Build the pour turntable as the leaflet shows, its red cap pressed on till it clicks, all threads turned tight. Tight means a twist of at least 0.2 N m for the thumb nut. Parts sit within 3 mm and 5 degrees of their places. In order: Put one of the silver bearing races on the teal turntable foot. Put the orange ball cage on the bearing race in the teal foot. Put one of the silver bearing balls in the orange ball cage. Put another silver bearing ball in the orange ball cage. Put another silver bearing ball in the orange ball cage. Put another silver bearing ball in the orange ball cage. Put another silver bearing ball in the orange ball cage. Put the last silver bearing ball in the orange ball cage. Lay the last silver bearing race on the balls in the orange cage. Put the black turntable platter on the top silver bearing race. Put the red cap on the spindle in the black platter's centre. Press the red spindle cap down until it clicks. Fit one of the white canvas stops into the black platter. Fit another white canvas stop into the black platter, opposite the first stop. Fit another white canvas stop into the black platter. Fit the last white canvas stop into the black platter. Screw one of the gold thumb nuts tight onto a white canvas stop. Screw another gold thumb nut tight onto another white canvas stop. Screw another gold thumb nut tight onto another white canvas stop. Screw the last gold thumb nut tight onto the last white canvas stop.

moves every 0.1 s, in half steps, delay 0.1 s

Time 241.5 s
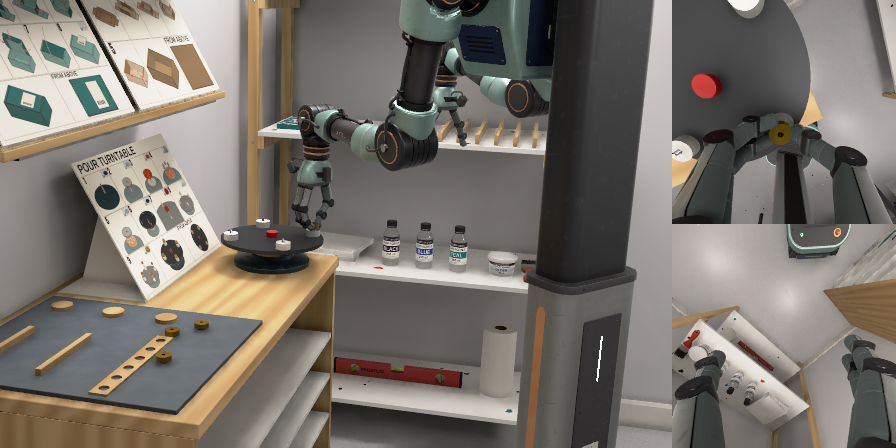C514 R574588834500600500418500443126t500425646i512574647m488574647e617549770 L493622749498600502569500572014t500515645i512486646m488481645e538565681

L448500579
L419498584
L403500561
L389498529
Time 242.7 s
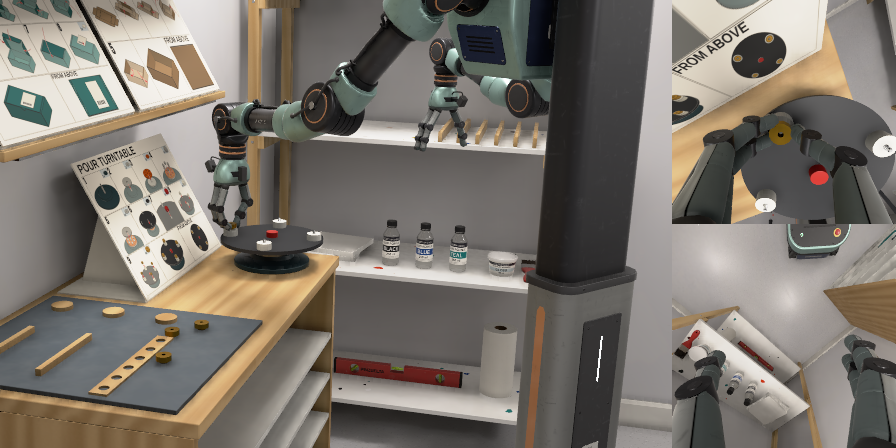C514 R574588834500600500418500443126t500425646i512574647m488574647e617549770 L447622738498600502569500572014t500515645i512486646m488482645e503553679

L557500397
L586500411
L604500436
L617500468
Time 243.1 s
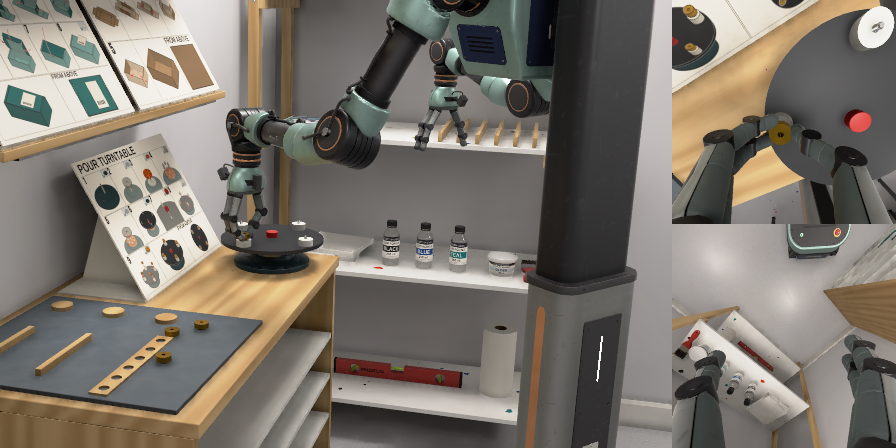C514 R574588834500600500418500443126t500425646i512574647m488574647e617549770 L462622720498600502569500572014t500515645i512486646m488482645e513562656

L623500497
L621500531
L607500559
L586500577
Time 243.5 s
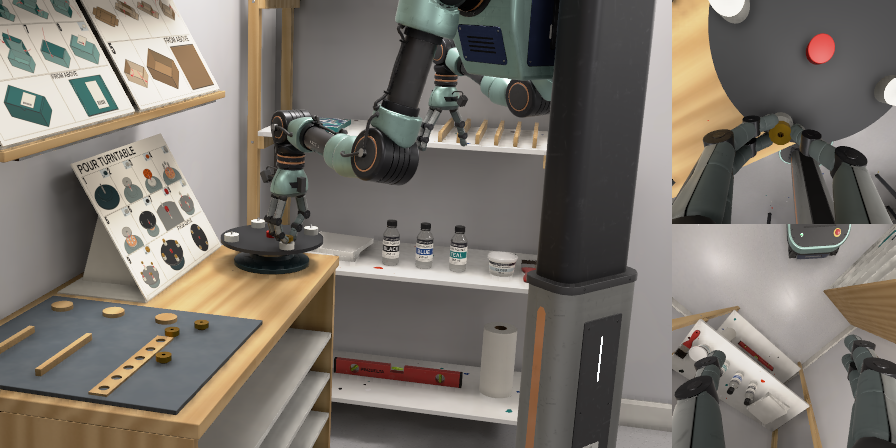C514 R574588834500600500418500443126t500425646i512574647m488574647e617549770 L485622724498600502569500572014t500515645i512486646m488482645e532568657

L558500582
L535500570
L518500552
L508500530
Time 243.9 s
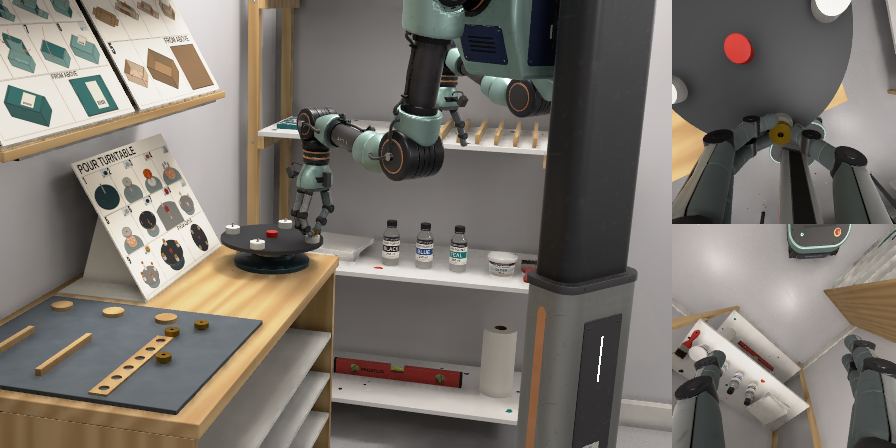C514 R574588834500600500418500443126t500425646i512574647m488574647e616549770 L494623738498600501569500573014t500515645i512486646m488482645e540567672

hold
hold
hold
L504500509
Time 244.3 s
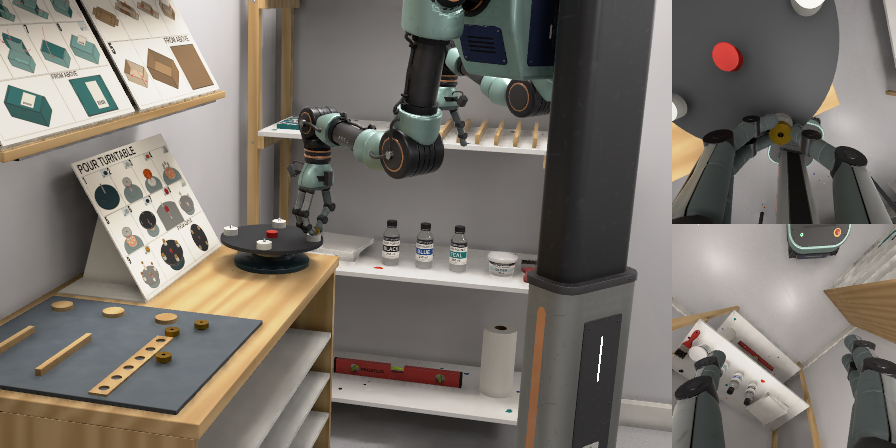C514 R574588834500600500418500443126t500425646i512574647m488574647e617549770 L494622739498600501569500573014t500515645i512486646m488481645e540567673

L503500518
L503500523
L502500520
L501498514
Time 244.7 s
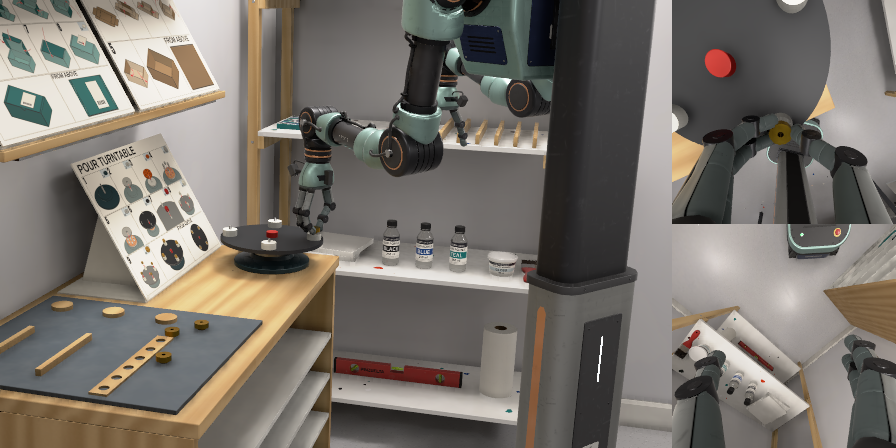C514 R574588834500600500418500443126t500425646i512574647m488574647e617549770 L494623743498600501568500573014t500515645i512486646m488481645e540566676

hold
L504500500i500514494m500521493
hold
Li500510496m500522492
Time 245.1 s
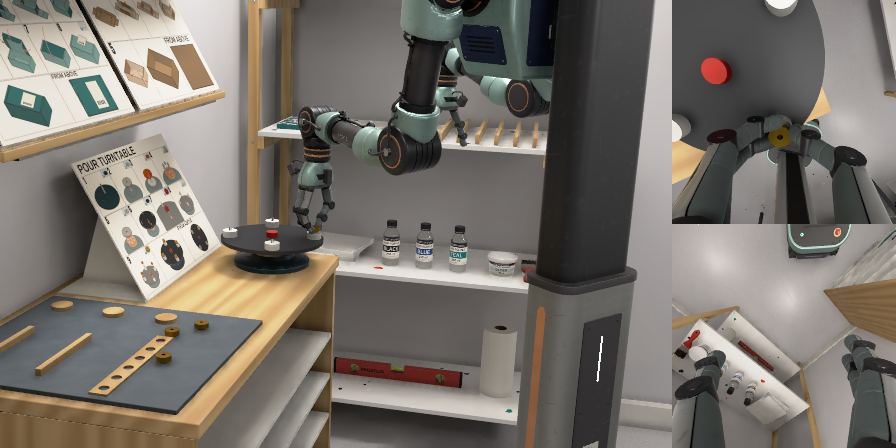C514 R574588834500600500418500443126t500425646i512574647m488574647e617549770 L494622744498600501569500572011t500514644i512491644m488480646e539566677

hold
hold
Lt500489496i500506498m500512497
L504498498t500501500i500501500m500501500
L504496498t500502500i500499500m500499500
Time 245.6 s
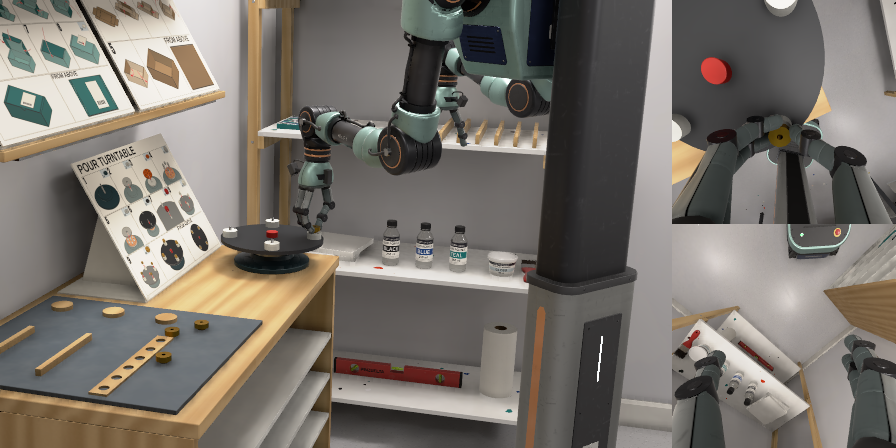C514 R574588834500600500418500443126t500425646i512574647m488574647e617549770 L494622744498600501569500572013t500514645i512490645m488479646e539566677

L504494498t500502500i500498500m500497500
L505478499t500503500i500497500m500497500
L503462495t500508500i500490500m500494500
L497460482t500508500i500487500m500494500
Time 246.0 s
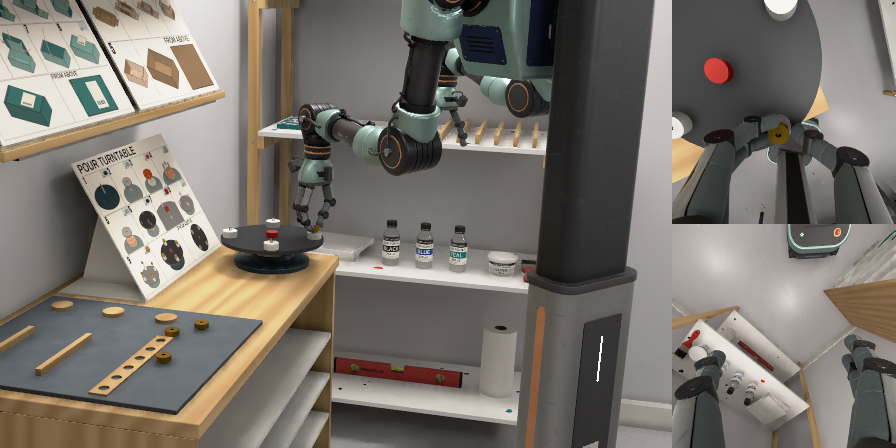C514 R574588834500600500418500443126t500425646i512574647m488574647e617549770 L494619744499600502569500572021t500519645i512486645m488474646e540566677

L488472462t500507500i500490501m500497500
L475486433m500501500
L461496409i500498501m500504500
L456502394498500499500
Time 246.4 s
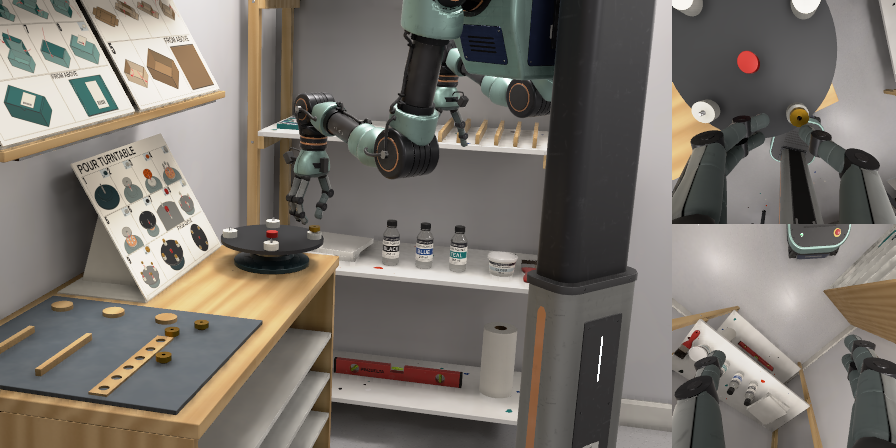C514 R574588834500600500418500443126t500425646i512574647m488574647e617549770 L489615732498600502569500572034t500525645i512476646m488472646e535568666

L455502392
L455500392
L457500393
L457504393
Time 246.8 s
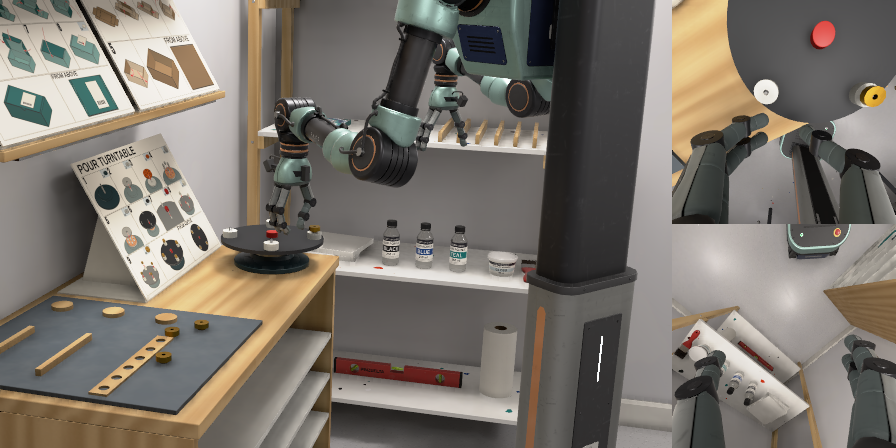C514 R574588834500600500418500443126t500425646i512574647m488574647e617549770 L480616710499600501569500572033t500526645i512475647m488475646e521564641

L458508395
L457510393
L457514393
L457518393498500499500
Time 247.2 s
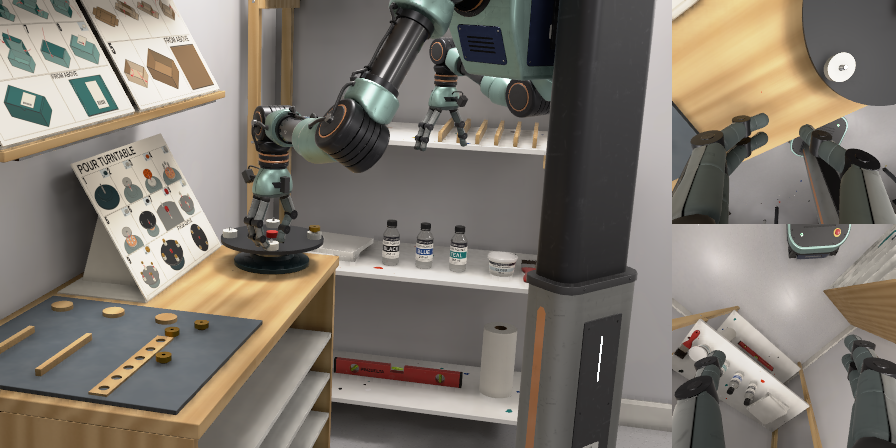C514 R574588834500600500418500443126t500425646i512574647m488574647e617549770 L471618688499600501569500572033t500526645i512475647m488475646e507548617

L458520395
L458522395
L459522396
L459522394
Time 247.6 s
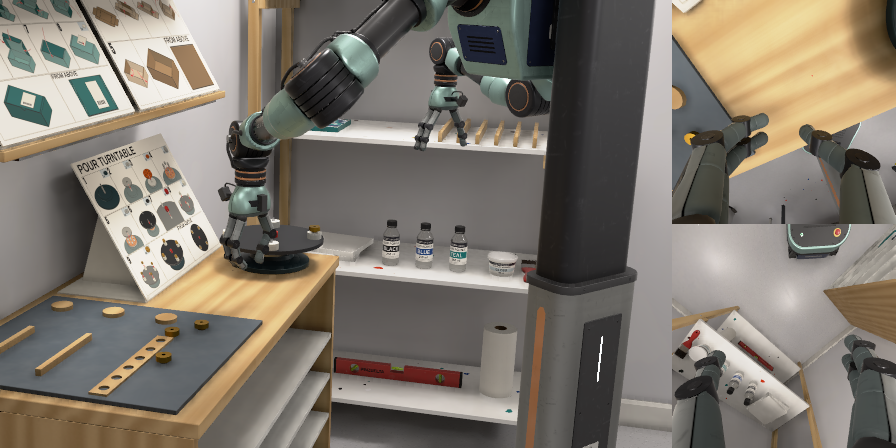C514 R574588834500600500418500443126t500425646i512574647m488574647e617549770 L461623666499600500569500572033t500526645i512475647m488475646e497527605

L461522397
L459522396500500500500
L459522396
L461520402
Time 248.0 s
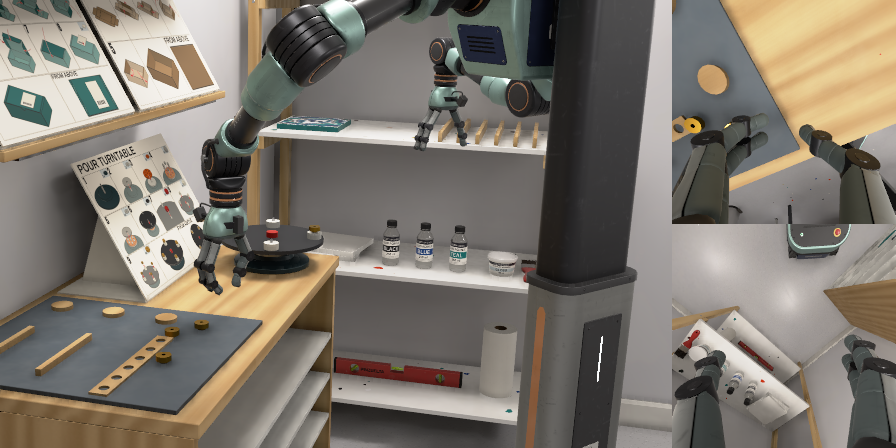C514 R574588834500600500418500443126t500425646i512574647m488574647e617549770 L452628645500600500569500572033t500526645i512475647m488475646e491514602

L467518410
L479520438
L490520466
L497512489
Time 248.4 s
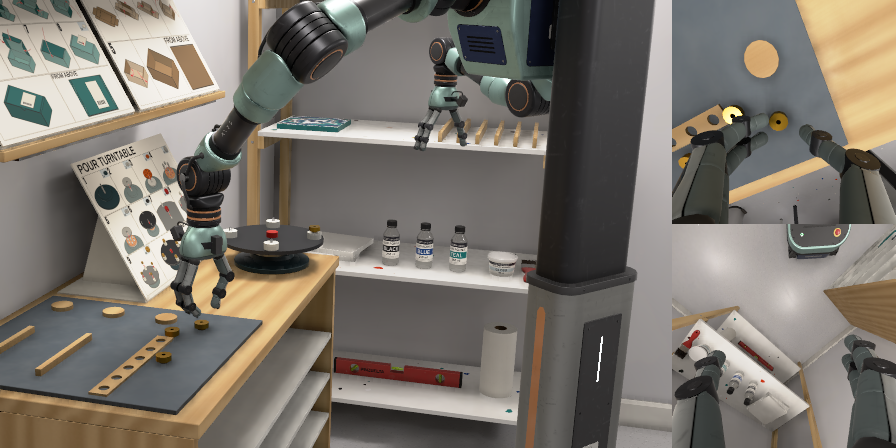C514 R574588834500600500418500443126t500425646i512574647m488574647e617549770 L447633632500600501569500572033t500526645i512475647m488475646e493517601

L502502497
hold
hold
hold
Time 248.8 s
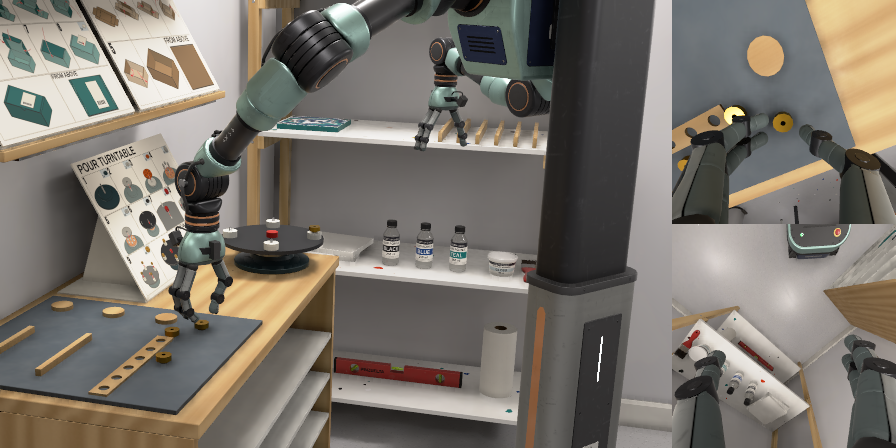C514 R574588834500600500418500443126t500425646i512574647m488574647e617549770 L447634631500600500569500572033t500526645i512475647m488475646e494518601

hold
hold
L504496500
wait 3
L500510500t500499500i500501500m500501500
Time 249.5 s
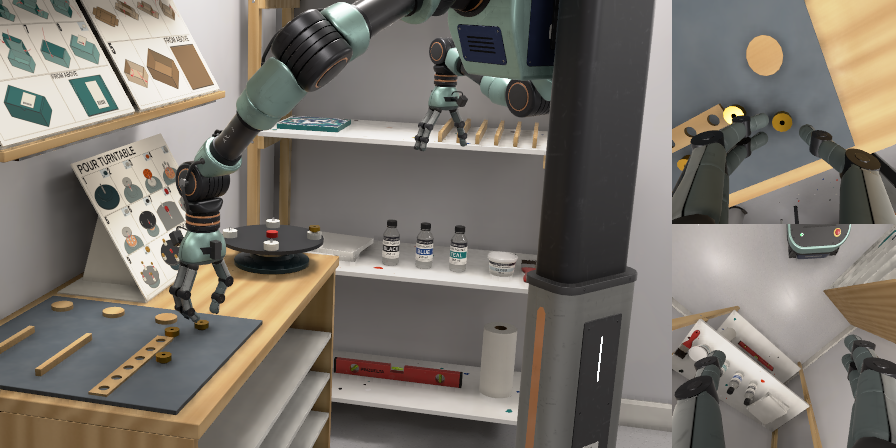C514 R574588834500600500418500443126t500425646i512574647m488574647e617549770 L447634631500600500569500572033t500526645i512475647m488475646e494517601

L500520500t500496499i500504499m500504499
L502524501t500499500i500501500m500501500
L503520499t500496499i500504499m500504499
Lt500502501i500499501m500499501
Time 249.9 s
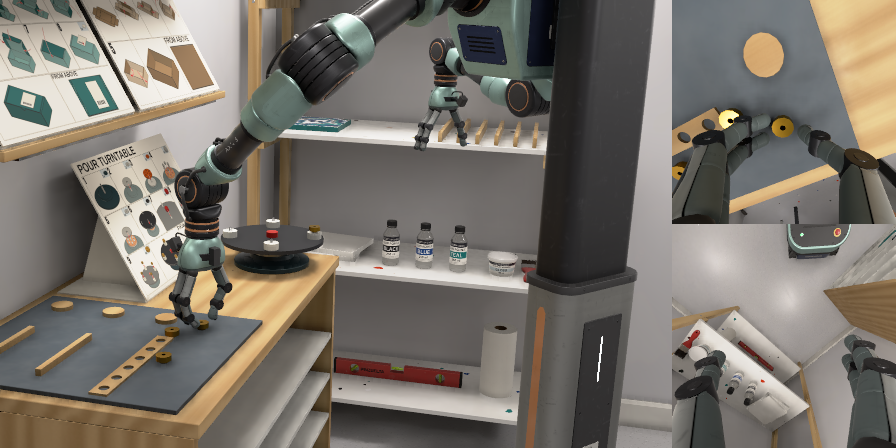C514 R574588834500600500418500443126t500425646i512574647m488574647e617549770 L447638631500600500569500572029t500523645i512477646m488477646e498525603

L503502499
Lt500502501
Li500499500
Lt500496500i500505500m500504500
L502498501t500495500m500505500
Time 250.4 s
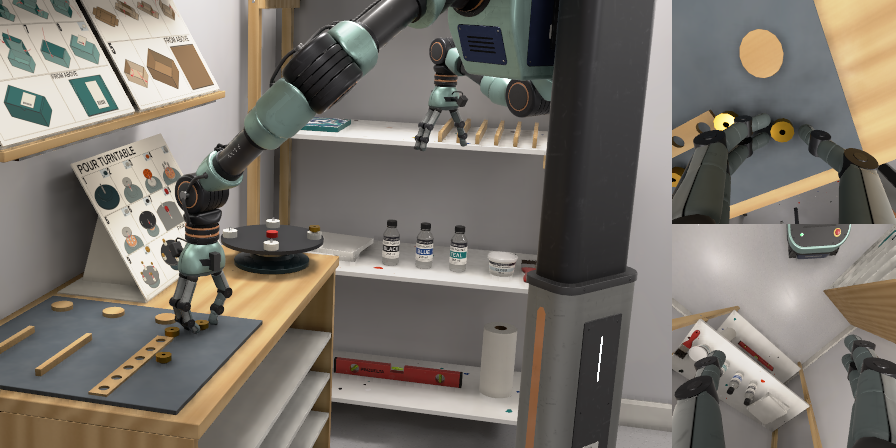C514 R574588834500600500418500443126t500425646i512574647m488574647e617549770 L447639631500600500569500572031t500525645i512477647m488476647e498526603

Li500505500m500505500
L502498501t500495500i500506500m500505500
Lt500495500i500506500m500506500
Lt500501500i500506500
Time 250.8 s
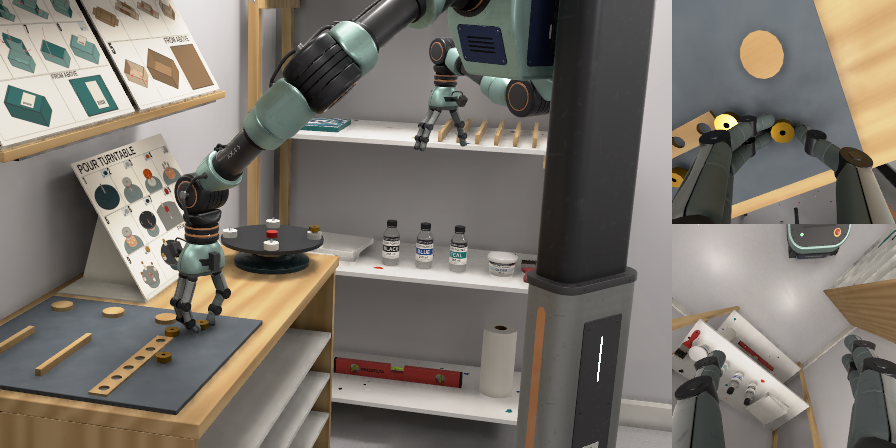C514 R574588834500600500418500443126t500425646i512574647m488574647e617549770 L446639632500600500569500572020t500519645i512483647m488480647e498526603

Lt500499500i500502500m500501500
Lt500490496i500508497m500508497
L503496499t500479491i500515493m500514494
L503480499t500474487i500520491m500519492
